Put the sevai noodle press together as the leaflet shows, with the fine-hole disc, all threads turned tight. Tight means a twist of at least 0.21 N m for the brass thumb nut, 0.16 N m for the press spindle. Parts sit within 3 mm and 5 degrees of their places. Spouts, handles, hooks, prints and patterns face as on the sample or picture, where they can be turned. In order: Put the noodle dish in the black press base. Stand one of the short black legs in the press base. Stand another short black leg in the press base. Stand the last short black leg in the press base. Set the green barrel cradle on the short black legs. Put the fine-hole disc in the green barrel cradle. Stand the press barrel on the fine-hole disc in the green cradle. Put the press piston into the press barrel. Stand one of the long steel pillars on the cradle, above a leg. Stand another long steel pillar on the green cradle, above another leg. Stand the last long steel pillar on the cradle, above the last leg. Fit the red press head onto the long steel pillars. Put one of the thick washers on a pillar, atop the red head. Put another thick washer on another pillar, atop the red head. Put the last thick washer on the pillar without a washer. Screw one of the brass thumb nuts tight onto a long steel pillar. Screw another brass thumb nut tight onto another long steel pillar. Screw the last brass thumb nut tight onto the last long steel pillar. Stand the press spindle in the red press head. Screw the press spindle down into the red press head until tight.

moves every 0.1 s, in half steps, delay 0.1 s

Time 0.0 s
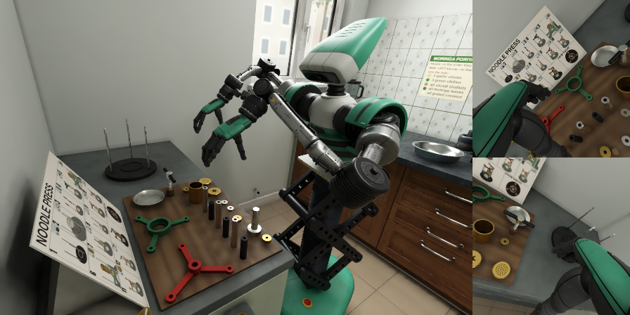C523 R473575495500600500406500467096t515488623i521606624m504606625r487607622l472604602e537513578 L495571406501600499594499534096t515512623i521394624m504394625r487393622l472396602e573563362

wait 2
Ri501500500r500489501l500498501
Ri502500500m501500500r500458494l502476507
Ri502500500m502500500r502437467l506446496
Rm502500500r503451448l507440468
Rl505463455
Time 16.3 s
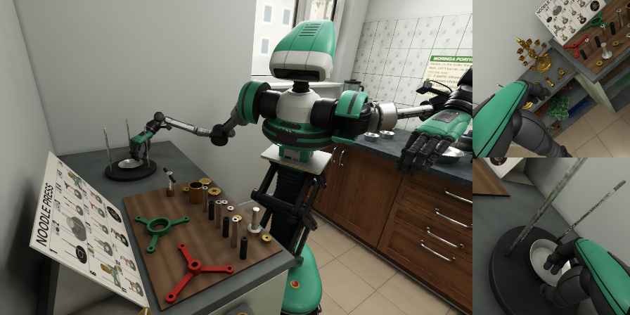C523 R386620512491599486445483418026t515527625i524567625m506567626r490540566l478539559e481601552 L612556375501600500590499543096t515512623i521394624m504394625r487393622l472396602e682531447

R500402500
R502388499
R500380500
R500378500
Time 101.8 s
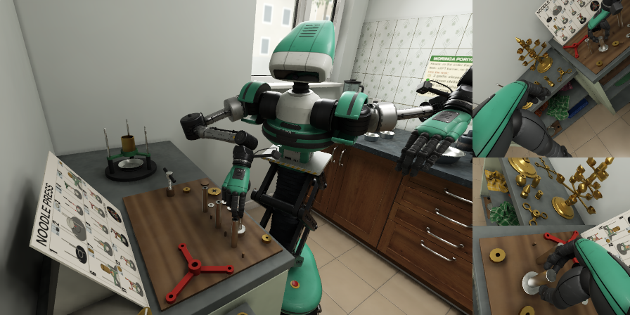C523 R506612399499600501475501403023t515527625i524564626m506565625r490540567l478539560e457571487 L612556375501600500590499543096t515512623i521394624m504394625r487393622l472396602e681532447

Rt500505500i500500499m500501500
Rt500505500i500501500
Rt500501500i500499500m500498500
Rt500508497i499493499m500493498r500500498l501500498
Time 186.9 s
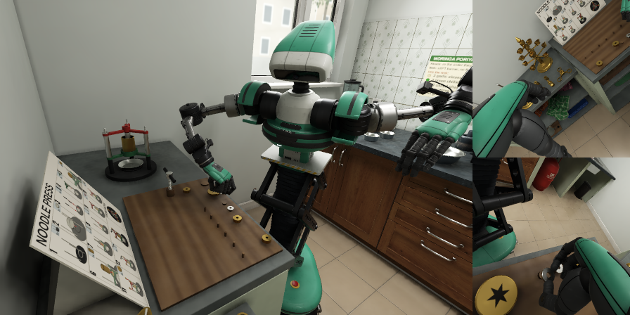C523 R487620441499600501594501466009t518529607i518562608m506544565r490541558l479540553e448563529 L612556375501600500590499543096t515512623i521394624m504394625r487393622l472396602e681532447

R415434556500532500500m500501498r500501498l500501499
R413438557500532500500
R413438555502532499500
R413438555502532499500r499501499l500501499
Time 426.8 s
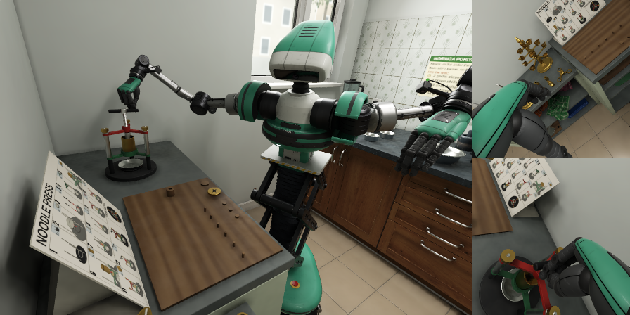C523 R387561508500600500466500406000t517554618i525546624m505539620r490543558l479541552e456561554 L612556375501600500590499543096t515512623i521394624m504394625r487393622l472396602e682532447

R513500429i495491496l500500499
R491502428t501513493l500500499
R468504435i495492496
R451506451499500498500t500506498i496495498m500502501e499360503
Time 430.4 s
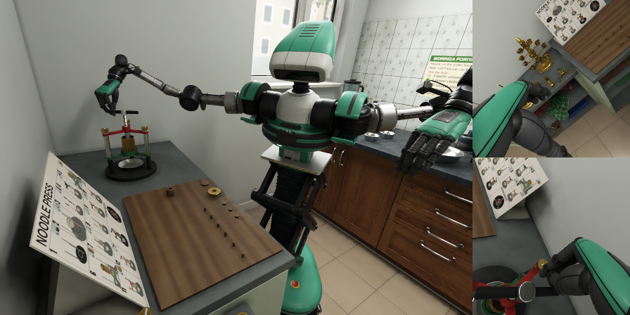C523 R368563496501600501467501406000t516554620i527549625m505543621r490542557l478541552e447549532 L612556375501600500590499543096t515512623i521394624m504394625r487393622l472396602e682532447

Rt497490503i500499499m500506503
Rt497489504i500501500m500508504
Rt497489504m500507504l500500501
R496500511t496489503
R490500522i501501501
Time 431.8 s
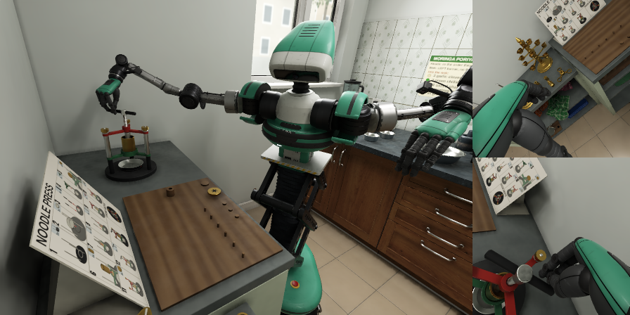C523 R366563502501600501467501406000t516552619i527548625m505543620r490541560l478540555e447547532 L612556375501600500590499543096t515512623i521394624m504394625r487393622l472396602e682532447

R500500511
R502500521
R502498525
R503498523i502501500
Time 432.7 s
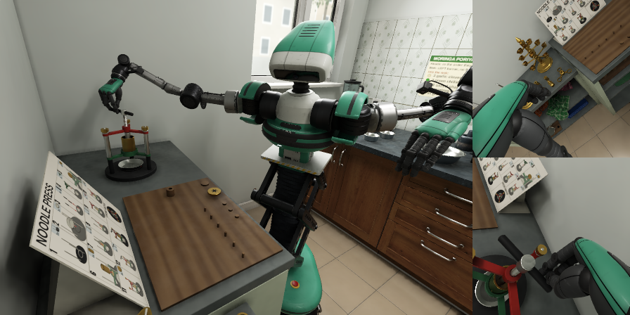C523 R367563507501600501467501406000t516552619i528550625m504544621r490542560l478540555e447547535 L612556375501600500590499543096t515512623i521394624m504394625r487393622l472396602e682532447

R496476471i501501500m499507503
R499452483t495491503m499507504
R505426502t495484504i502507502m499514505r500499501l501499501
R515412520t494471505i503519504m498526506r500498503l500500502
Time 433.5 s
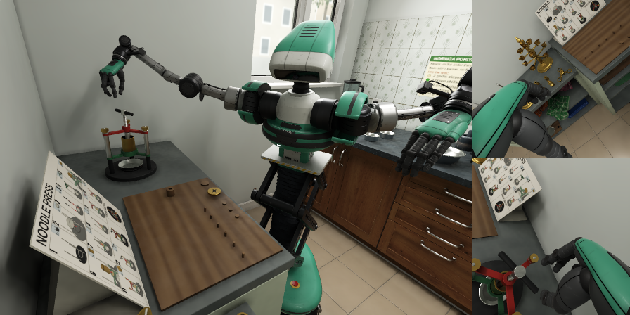C523 R373541512501600501467501406046t511514623i530575629m503576625r490539565l478540558e448535533 L612556375501600500590499543096t515512623i521394624m504394625r487393622l472396602e682532447

R545466579i498504498r500501501l500500501e514508557
R542472567i497502498m501501500l501499501e518500562
R538480558t501501501e523498564
R530486550t501501501i498500499m501499500e523498553
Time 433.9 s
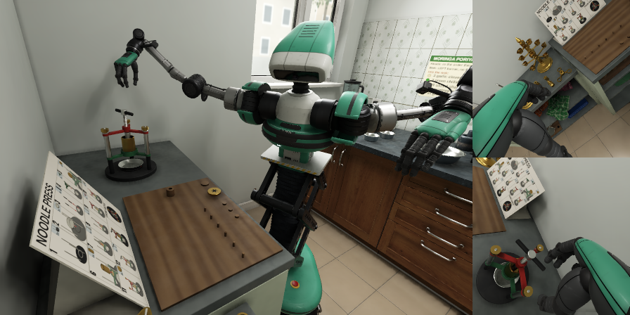C523 R381534527501600501466501406053t513512623i526580626m505581625r490540566l479539559e452535545 L612556375501600500590499543096t515512623i521394624m504394625r487393622l472396602e681532447

R523496538t501501501e517504539
R513502520t501501500e510504524
Rt502501500i499500500e501502508
hold
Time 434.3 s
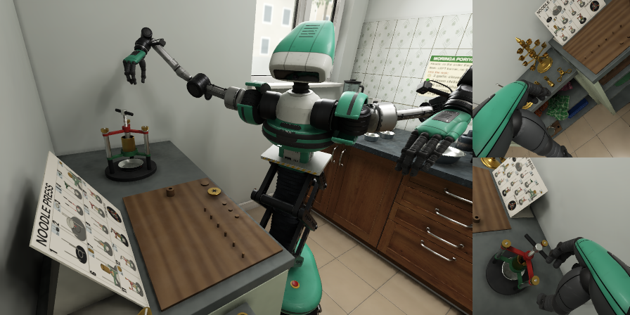C523 R385534533501600500466500406051t514514624i525579625m506580625r490540566l479539559e454536551 L612555375501600500590499543096t515512623i521394624m504394625r487393622l472396602e681532447

hold
R500498500
hold
hold
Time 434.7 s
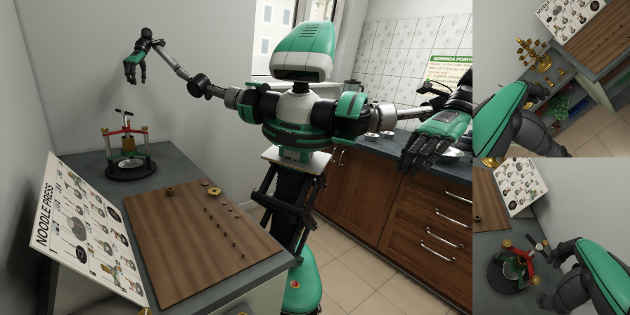C523 R385534533501600500467500406051t515514624i524579625m506580625r490540566l479539559e454536551 L612556375501600500590499543096t515512623i521394624m504394625r487393622l472396602e681532447

hold
hold
hold
hold
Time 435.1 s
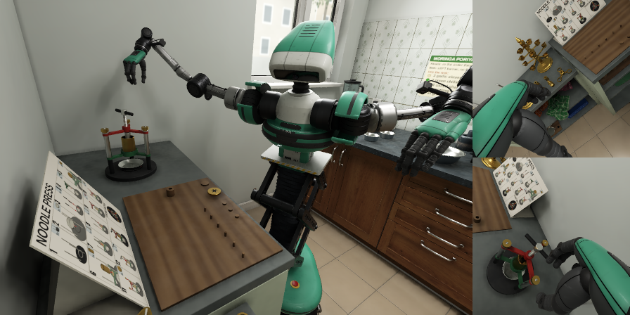C523 R385534533501600500467500406051t515514624i524579625m506580625r490540566l479539559e454536551 L612556375501600500590499543096t515512623i521394624m504394625r487393622l472396602e681532447

hold
hold
hold
hold
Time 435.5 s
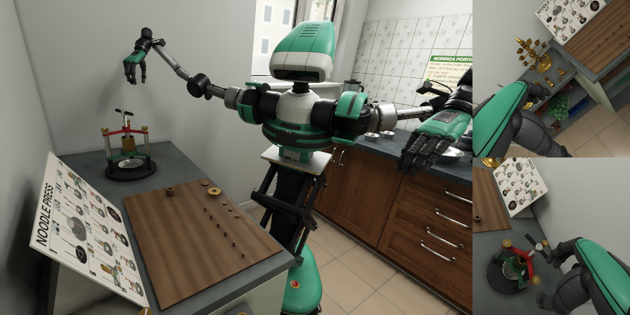C523 R385534533501600500467500406051t515514624i524579625m506580625r490540566l479539559e454536551 L612556375501600500590499543096t515512623i521394624m504394625r487393622l472396602e681532447

done
